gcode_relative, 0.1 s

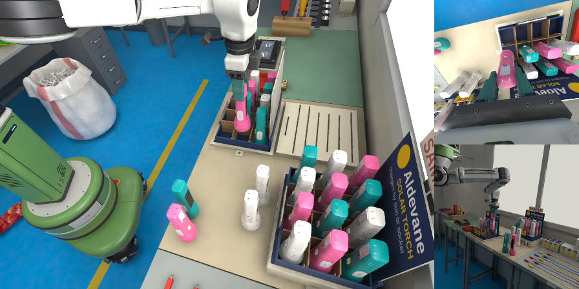R 838 -108 219, 0 0 -100, 36 93 0, 38. Base. Camera 786 -618 630, -5 63 -78, 99 -6 -11

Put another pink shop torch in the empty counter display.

G91 G1 X0.6 Y2.8 Z-7.3 A0.0 B0.0 C0.0 S0.1
